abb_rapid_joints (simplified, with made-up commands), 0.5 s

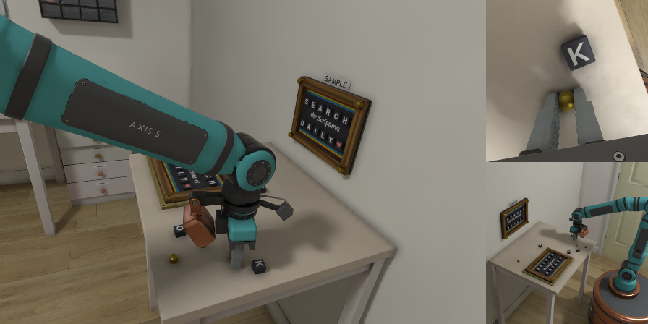R joints -19 -8 126 0 62 -158, 508 149 795, 0 0 -100, -6 -100 0, 16. Camera 390 -291 1246, 22 87 -45, 97 -20 9
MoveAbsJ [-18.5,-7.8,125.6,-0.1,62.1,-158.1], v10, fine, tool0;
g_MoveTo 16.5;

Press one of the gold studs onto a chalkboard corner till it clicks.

MoveAbsJ [-19.7,-8.5,123.0,-0.2,65.3,-156.8], v30, fine, tool0;
g_MoveTo 0.0;
